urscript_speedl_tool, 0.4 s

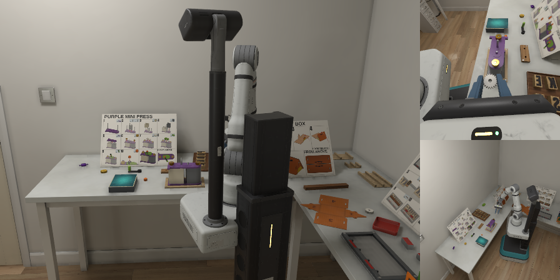R 32 542 1537, -71 68 -18, -25 -1 97, 30. Base. Camera 711, 0 30 95, 100 -1 0

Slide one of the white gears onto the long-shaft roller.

speedl(in_tool([0.145, 0.077, 0.155, 0.20, 0.08, -0.16]), a=5)
rq_move(255)
set_base([0.000, 0.000, 0.000])
